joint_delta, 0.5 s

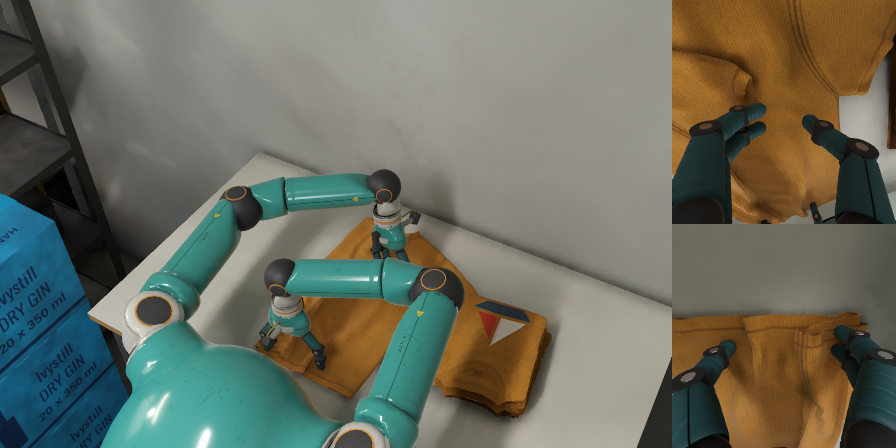R joints 130 21 -84 108 97 -80 16, 316 111 20, 0 -1 -100, -13 99 -1, 108, tips 0 -63 146, 12 62 147, -12 62 147. L joints 114 43 -70 72 -83 89 -55, 599 50 48, -5 -16 -99, -32 -93 16, 39, tips 0 29 145, 12 -27 146, -12 -28 146. Torso joints 351. Camera -362 -589 1327, 55 46 -70, 60 -80 -5

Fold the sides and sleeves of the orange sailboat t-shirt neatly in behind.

R506501506498509492498472t500514500i500482500m500484500 L510498501502494498514478t500483495i500513498m500513498
